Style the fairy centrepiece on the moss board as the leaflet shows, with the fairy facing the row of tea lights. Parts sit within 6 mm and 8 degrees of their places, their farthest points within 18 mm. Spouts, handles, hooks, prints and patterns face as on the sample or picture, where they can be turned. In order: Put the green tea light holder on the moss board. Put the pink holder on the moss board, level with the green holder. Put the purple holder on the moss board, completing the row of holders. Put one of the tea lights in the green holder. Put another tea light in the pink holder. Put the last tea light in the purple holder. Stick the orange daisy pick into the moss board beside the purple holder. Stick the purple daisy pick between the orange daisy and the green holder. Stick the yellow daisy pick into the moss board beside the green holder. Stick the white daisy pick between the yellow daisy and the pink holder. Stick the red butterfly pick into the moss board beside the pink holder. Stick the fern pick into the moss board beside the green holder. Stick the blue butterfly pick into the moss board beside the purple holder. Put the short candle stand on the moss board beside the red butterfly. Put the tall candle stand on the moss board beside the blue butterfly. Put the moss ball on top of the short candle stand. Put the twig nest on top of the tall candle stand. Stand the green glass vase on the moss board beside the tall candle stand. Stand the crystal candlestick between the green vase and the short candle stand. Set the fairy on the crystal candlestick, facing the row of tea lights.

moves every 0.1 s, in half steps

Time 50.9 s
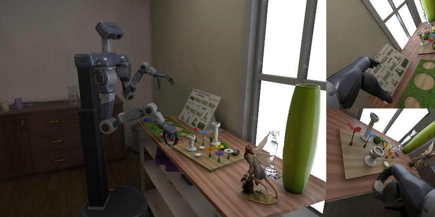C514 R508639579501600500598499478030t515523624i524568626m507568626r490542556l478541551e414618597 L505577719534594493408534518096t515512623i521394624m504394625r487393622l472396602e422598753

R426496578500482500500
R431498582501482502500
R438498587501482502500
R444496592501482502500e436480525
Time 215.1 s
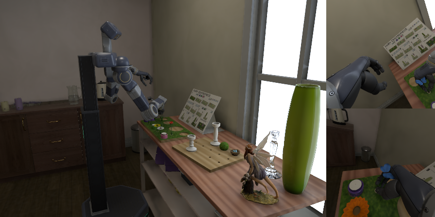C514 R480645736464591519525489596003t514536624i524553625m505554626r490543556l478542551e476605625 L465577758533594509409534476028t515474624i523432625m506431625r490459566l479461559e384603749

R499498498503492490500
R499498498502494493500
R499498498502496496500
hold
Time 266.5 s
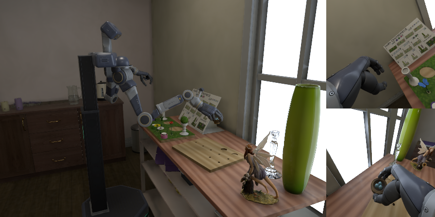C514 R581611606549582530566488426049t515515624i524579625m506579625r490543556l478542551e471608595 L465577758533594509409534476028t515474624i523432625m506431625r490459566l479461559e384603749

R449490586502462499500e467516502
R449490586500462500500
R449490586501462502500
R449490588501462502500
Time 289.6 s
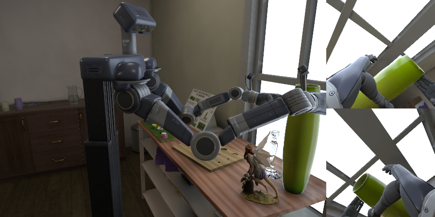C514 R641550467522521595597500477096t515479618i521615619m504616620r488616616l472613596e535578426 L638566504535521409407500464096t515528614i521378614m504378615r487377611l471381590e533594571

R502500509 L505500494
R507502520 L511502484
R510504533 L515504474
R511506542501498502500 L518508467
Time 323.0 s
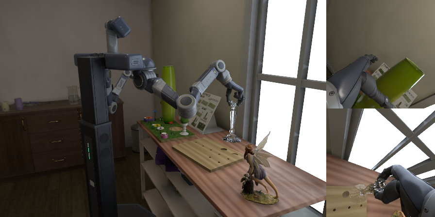C514 R599579575500600500599500511030t515524624i524569625m507569625r490542556l478541551e528570523 L483559731593526473472504404096t516528613i521378614m504377615r487378612l471381590e396607678

R449476568501472502500
R448476571501470502500e516492515
R448476571502470499500e518488517
R447476570500472500500e521490522
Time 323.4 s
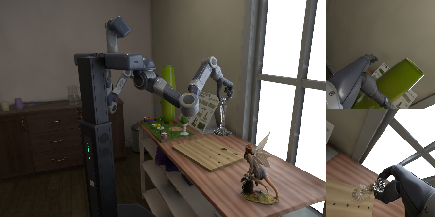C514 R588574591500600500595500533030t515524624i524569625m507569625r490542556l478541551e532569526 L483559731593526473472503404096t516528613i521378614m504377615r487378612l471381590e396607678

R449476568501472502500e522490523
R450476570501472502500e526488531
R448476571500472500500e527484532
R447478570500470500500e525484534
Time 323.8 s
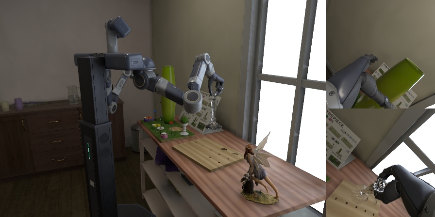C514 R577570606499600500585500552030t515524624i524569625m507569625r490542556l478541551e537566532 L483559731593526473472503404096t516528613i521378614m504377615r487378612l471381590e396607678

R447478570501470502500e526484538
R450476570503472500500e526486541
R454478565502474499500e524484542
R469484538500484500500 L497498500
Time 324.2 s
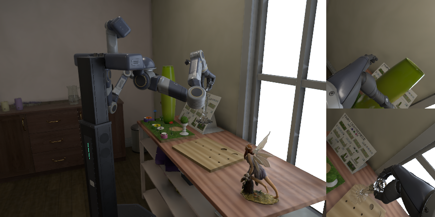C514 R567566621499600501572500569030t515524624i524569625m507569625r490542556l478541551e542562541 L483559731593526473472503404096t516528613i521378614m504377615r487378612l471381590e396607678

hold
R496496498
hold
R497496502502498499500
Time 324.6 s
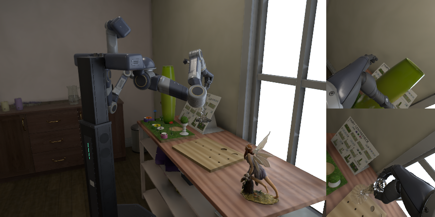C514 R565565623499600501571500571030t516524624i524569625m507569625r490542556l478541551e543562542 L483559731593526473472504404096t516528613i521378614m504377615r487378612l471381590e396607678

R480488527502486499500
R462480556502476499500
R452476569502472499500
R447476572500472500500e521476554
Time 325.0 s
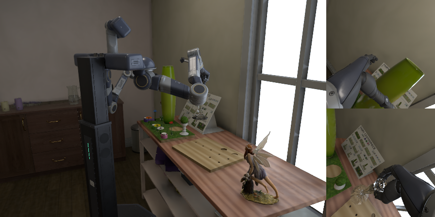C514 R559563633499600502559499581030t516524624i524569626m507569625r490542556l478541551e546560550 L483559731593526473472503404096t516528613i521378614m504377615r487378612l471381590e396607678

R447476570500472500500e518474557
R448476567500470500500e514476559
R448476567502470499500e511478562
R449478568502472499500e508478564
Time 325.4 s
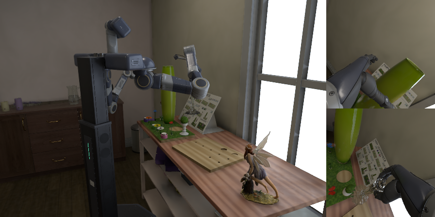C514 R548558649499600501540499592030t516524624i524569626m507569625r490542556l478541551e549554563 L483559731593526473472503404096t516528613i521378614m504377615r487378612l471381590e396607678

R450480570500472500500e503482568
R450482570501472502500e499484568
R447488570503472500500e497486562
R448498567502472499500e492490566
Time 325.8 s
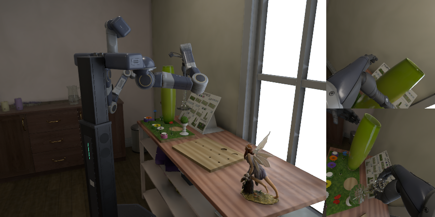C514 R537555665499600501519499598030t516524624i524569626m507569625r490542556l478541551e549550577 L483559731593526473472503404096t516528613i521378614m504377615r487378612l471381590e396607677

R450510567502472499500e490498560
R452526563500474500500
R460546553501476502500
R468560541503480500500
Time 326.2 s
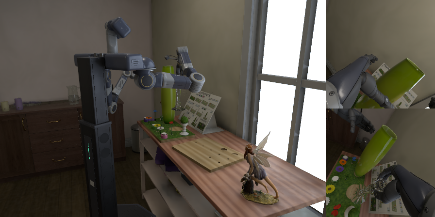C514 R527562679498600501498499600030t516524624i524569626m507569625r490542556l478541551e546552589 L483559731593526473472503404096t516528613i521378614m504377615r487378612l471381590e396607678

R479572528502486499500
R486578518502490499500
R492582509500492500500e490548490
R494582502e491544484
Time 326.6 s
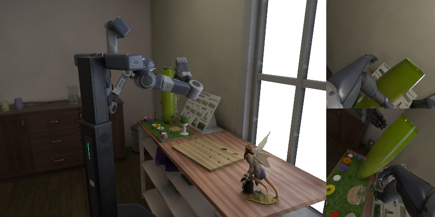C514 R523580684499600501489499599030t516524624i524569626m507569625r490542556l478541551e544563590 L483559731593526473472503404096t516528613i521378614m504377615r487378612l471381590e396607678

R497572500e491542484
R498560497e490538487
R499544498e492528489
R499530498e494518492
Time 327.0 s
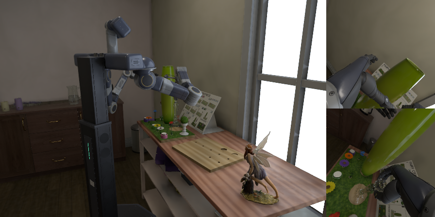C514 R523594684499600501489499599030t516524624i524569626m507569625r490542556l478541551e541571587 L483559731593526473472503404096t516528613i521378614m504377615r487378612l471381590e396607678

R498516497e496510495
R499508496e499506498
Re500502500
R499496498
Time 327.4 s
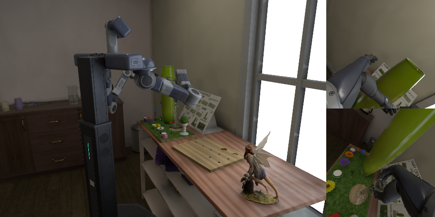C514 R523597684499600501489499599030t516524624i524569626m507569625r490542556l478541551e541573586 L483559731593526473472503404096t516528613i521378614m504377615r487378612l471381590e396607678

hold
hold
hold
hold
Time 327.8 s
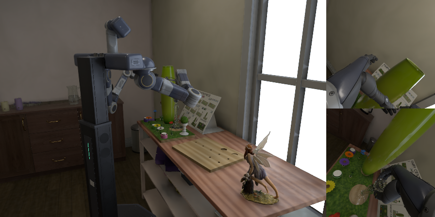C514 R523597684499600501489499599030t516524624i524569626m507569625r490542556l478541551e541573586 L483559731593526473472503404096t516528613i521378614m504377615r487378612l471381590e396607678

hold
R499496496
hold
hold
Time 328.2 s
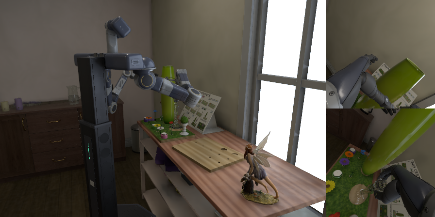C514 R523597684499600501489499599030t516524624i524569626m507569625r490542556l478541551e541573586 L483559731593526473472503404096t516528613i521378614m504377615r487378612l471381590e396607678

hold
R499500498
R499504498
R497506500
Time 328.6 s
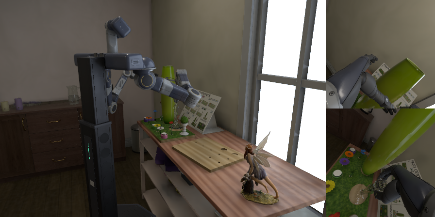C514 R523598684499600501489499599030t516524624i524569626m507569625r490542556l478541551e541573586 L483559731593526473472503404096t516528613i521378614m504377615r487378612l471381590e396607678

R496508498
R498508497
R498508497
R499508498
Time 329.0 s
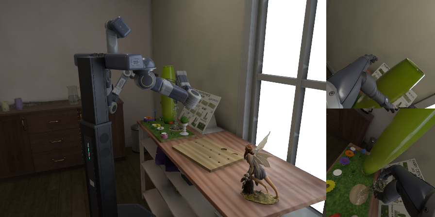C514 R523600684499600501489499599030t516524624i524569626m507569625r490542556l478541551e540575586 L483559731593526473472503404096t516528613i521378614m504377615r487378612l471381590e396607678

R499508498
R500506497
R500506497
R498504497
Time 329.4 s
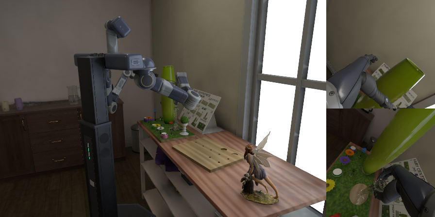C514 R523603684499600501489499599030t516524624i524569625m507569625r490542556l478541551e540576585 L483559731593526473472503404096t516528613i521378614m504377615r487378612l471381590e396607678

R498504497
hold
hold
hold
hold
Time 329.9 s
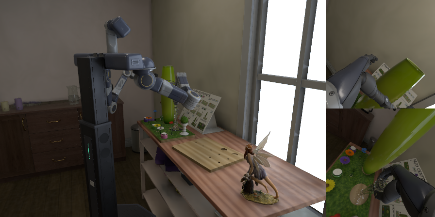C514 R523603684499600501489499599030t516524624i524568625m507569625r490542556l478541551e540576585 L483559731593526473472503404096t516528613i521378614m504377615r487378612l471381590e396607678

R500502497t500512498i500494499m499495499 L486500511
R500498497500500500500t500502500i500499500m500499500 L469500526501500502500
R499486498t500499500i500501500m500501500 L454500539503496508500
R499470498t500498500i499503500m501502500 L443502548507494512500e475482526
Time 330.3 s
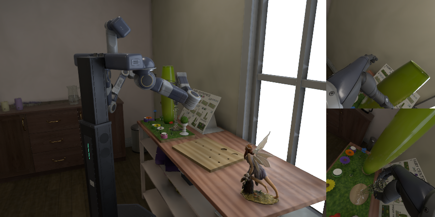C514 R523602684499600501489499599033t515522625i524569626m506570625r490542556l478541551e540576586 L477560737593528475473504404096t516528613i521378614m504377615r487378612l471381590e395606680

R499448498t500497500i499504500m500503500 L435500554513492520500e470474533
R501434494t500495500i500508500m500506500r500499501l500499501 L430500557516488528500e472470536
R505416486t500486500i500515500m500514500r501497503l501498503e518454507 L429498556516486531500e472468536
R513406478503504500500t500489500i500512500r500498506l501498505e519450498 L430500553517486532500
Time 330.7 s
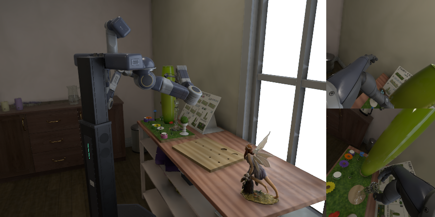C514 R524588683499600501489499599047t516516625i524578626m507577626r490541557l478540552e543568587 L462561750587547486479509403096t515528613i521378614m504377615r487378612l471381590e388600687

R522410466510514500500m500508500e516470478 L430500550518486531500
R529426456517524500500e513490458 L428500544518486531500
R533446450520530500500r500500502l500500502e509504446 L424500535516486531500
R533460450521532502500r500500502e504514442 L419500526516486531500
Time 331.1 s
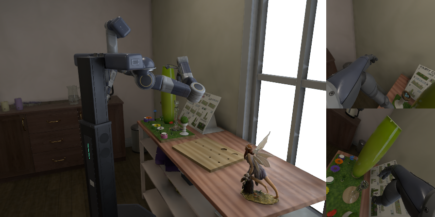C514 R530571676500599513505487599062t515509624i523585626m507585626r490540562l479539556e546565579 L445562761574568502486517402096t515528613i521378614m504377615r487378612l471381590e381594691

R533472448521530502500l500500502e497524440 L416502518518486531500
R535476446522530499500r500500502e493528440 L414504509518486531500
R535482446522530499500r500500502l501500502e488532441 L414504499516486531500
R535488444520530500500r500500502 L414504489516488531500
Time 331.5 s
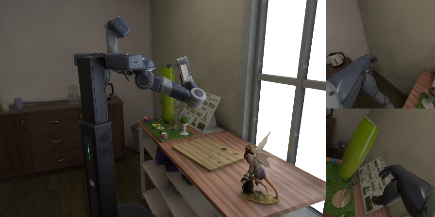C514 R538566665505596529528471592062t515508624i523585626m507585626r490540565l478539558e544571565 L425564764555582518491527404096t515528613i521378614m504377615r487378612l471381590e373593689

R537492442520530500500 L414504479517488532500
R536494445520530500500 L417504472517486532500
R536496445520530500500 L419504466516486531500
R536498445520530500500 L420504460516488531500
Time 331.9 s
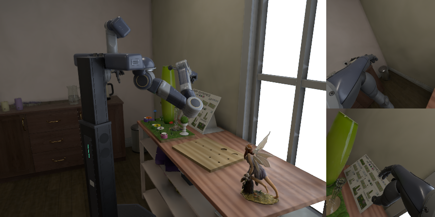C514 R546564654513590541548458577062t515508624i523585626m507585626r490540566l479539559e538581554 L406565759531589534493538408096t515528613i521378614m504377615r487378612l471381590e367596682

R536498445520532500500e457546460 L419504458516488531500e474522452
R535498444522532499500e452546463 L419506458516488528500e479522448
R535498444522530499500 L423506460512490523500e487522450
R536500445520530500500 L431504464506494515500
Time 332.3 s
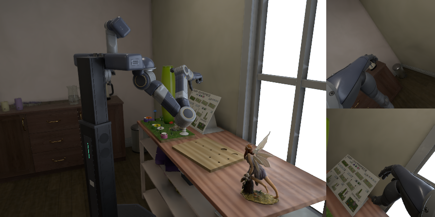C514 R555563642524582552564446555062t515508624i523585626m507585626r490540566l479539559e527592545 L388567751509588546492547412096t515528613i521378614m504377615r487378612l471381590e363601671

R536500448520530500500 L447502472503496508500e505514474
R535500446520530500500 L461504482e514514489
R535500446520530500500 L480502490e512508499
R535498446520530500500
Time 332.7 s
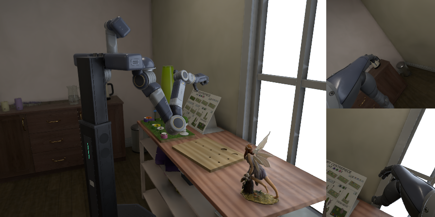C514 R564563630537574557574440530062t515508624i523585626m507585626r490540566l479539559e514602544 L379567747505588547492548412096t515528613i521378614m504377615r487378612l471381590e365604667

R538498444517526500500
R536498445514520499500
R532498453509512498500 L499498498501500502500
R524498465503506500500
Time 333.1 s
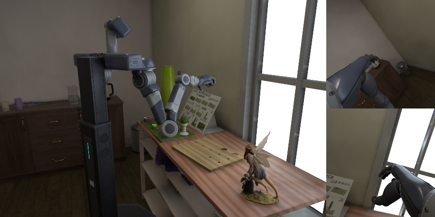C514 R572563620546567558577437512062t515508624i523585626m507585626r490540566l479539559e505607544 L379567747505588547492548412096t515528613i521378614m504377615r487378612l471381590e365604667

R513498480
hold
hold
hold
hold
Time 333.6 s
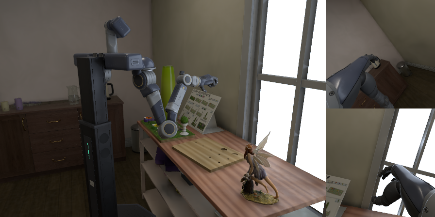C514 R574562617546568558577438512062t515508624i523585626m507585626r490540566l479539559e505607543 L379567747504588548492548413096t515528613i521378614m504377615r487378612l471381590e365604667

B500500499
B499497492
B498492478
B497486462
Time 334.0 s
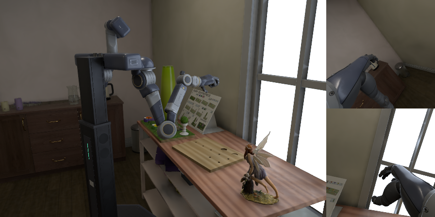C514 R575562609549568555578437508062t515508624i523585626m507585626r490540566l479539559e504607540 L386568748507588547488548413096t515528613i521378614m504377615r487378612l471381590e368604668

B497481448
B496477439
B495475433
R498500497502500499500 B494474431
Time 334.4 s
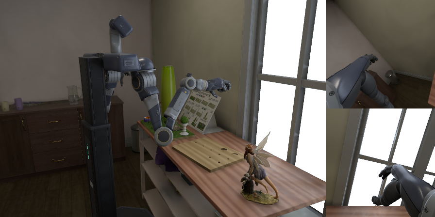C514 R583563570558568545578438493062t515508624i523585626m507585626r490540566l479539559e500607518 L424567742515588545471548417096t515528613i521378614m504377615r487378612l471381590e389604668

Re498498497 B494475433
B495478439
B496481448
B497486461
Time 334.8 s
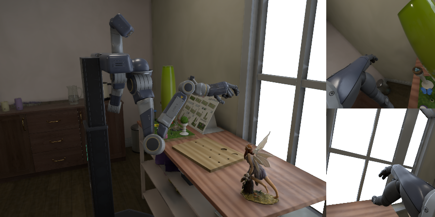C514 R582563533566567535575437479062t515508624i523585626m507585626r490540566l479539559e490607495 L456567731523588542457548423096t515528613i521378614m504377615r487378612l471381590e410604664

B498491476
hold
hold
hold
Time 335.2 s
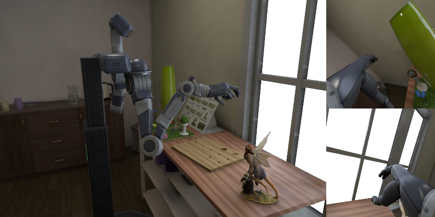C514 R581563529566567533575437477062t515508624i523585626m507585626r490540566l479539559e487607491 L461567729524588541455548424096t515528613i521378614m504377615r487378612l471381590e414604663

hold
hold
hold
hold
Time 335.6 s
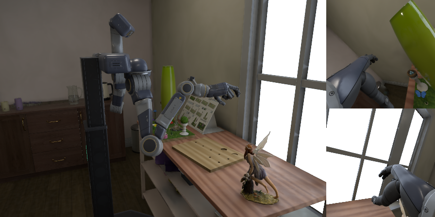C514 R581563528566567533575437477062t515508624i523585626m507585626r490540566l479539559e487607491 L461567729524588541455548424096t515528613i521378614m504377615r487378612l471381590e414604663

hold
hold
hold
hold
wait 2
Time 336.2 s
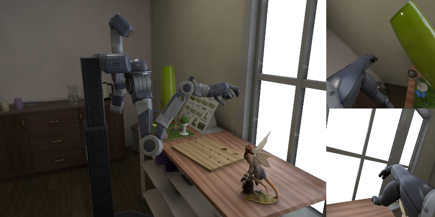C514 R581563529566567533575437477062t515508624i523585626m507585626r490540566l479539559e487607491 L461567729524588541455548424096t515528613i521378614m504377615r487378612l471381590e414604663

hold
R506506485502502499500
R517516470503504498500
R525524456508512497500
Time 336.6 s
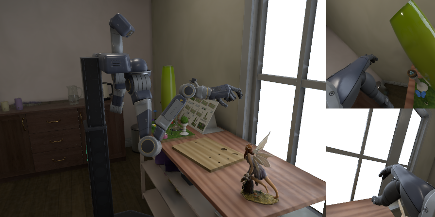C514 R584565524568566532573437474062t515508624i523585626m507585626r490540566l479539559e485608492 L461567729524588541455548424096t515528613i521378614m504377615r487378612l471381590e414604663

R529528448511520494500
R529530448517526492500
R527530450518528491500
R524532452518530491500
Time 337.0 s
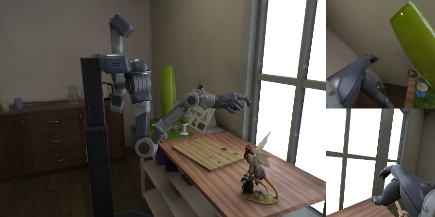C514 R591571513577558526563438453062t515508624i523585626m507585626r490540566l479539559e480613502 L461567729524588541455548424096t515528613i521378614m504377615r487378612l471381590e414604663

R520534450518532491500
R514536449520532490500
R510536450520532490500
R501538452518532491500
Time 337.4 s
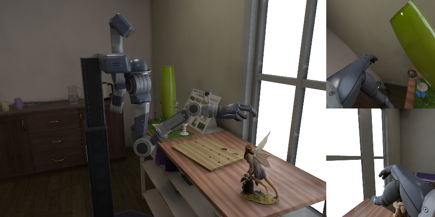C514 R595579502586550514544443431062t515508624i523585626m507585626r490540566l479539559e477616513 L461567729524588541455548424096t515528613i521378614m504377615r487378612l471381590e414604663

R492540453517532490500
R479540458519530488500
R468540464520530490500
R456538471518532491500
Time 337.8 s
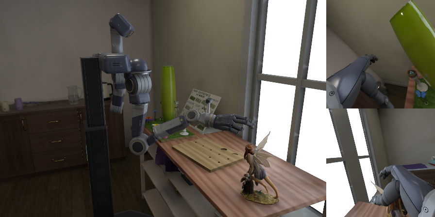C514 R590588493591542500522452415062t515508624i523585626m507585626r490540566l479539559e470618522 L461567729524588541455548424096t515528613i521378614m504377615r487378612l471381590e414604663

R449534478518532491500
R445530484520532490500
R443528488520532490500
R441526492518532491500
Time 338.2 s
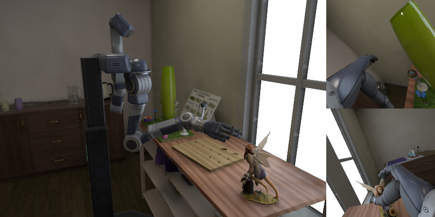C514 R578595490591537483498464407062t515508624i523585626m507585626r490540566l479539559e461617531 L461567729524588541455548424096t515528613i521378614m504377615r487378612l471381590e414604663

R443526490518532491500e471492534
R446530491520530490500e476492531
R450538490520530490500e481494522
R466556491518530491500e494498505
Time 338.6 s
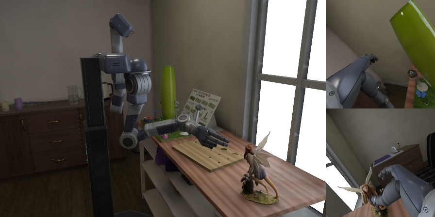C514 R566602488588534468474479406062t515508624i523585626m507585626r490540566l479539559e455615537 L461567729524588541455548424096t515528613i521378614m504377615r487378612l471381590e414604663

R488568487517528492500e512504489
R521560482511516494500
R545546474506506498500
R546530475
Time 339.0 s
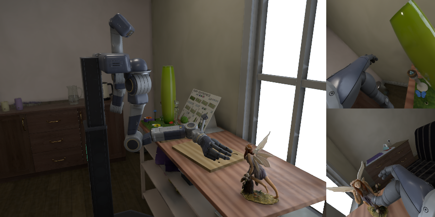C514 R572614483585534460463486408062t515508624i523585626m507585626r490540566l479539559e461617531 L461567729524588541455548424096t515528613i521378614m504377615r487378612l471381590e414604663

R534518479
R520508487
R511504494
hold
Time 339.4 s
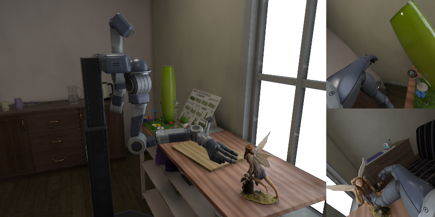C514 R576617481585534461463486408062t515508624i523585626m507585626r490540566l479539559e467618525 L461567729524588541455548424096t515528613i521378614m504377615r487378612l471381590e414604663

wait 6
R499500498
hold
hold
R505502496
R512504493
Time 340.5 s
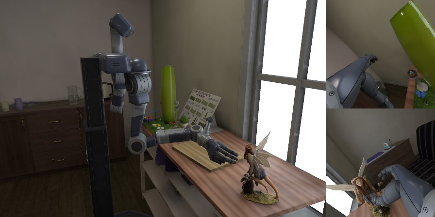C514 R577617481585534461463486408062t515508624i523585626m507585626r490540566l479539559e467618524 L461567729524588541455548424096t515528613i521378614m504377615r487378612l471381590e414604663

R520506490
R526508488498500501500
R528508487
R528508487
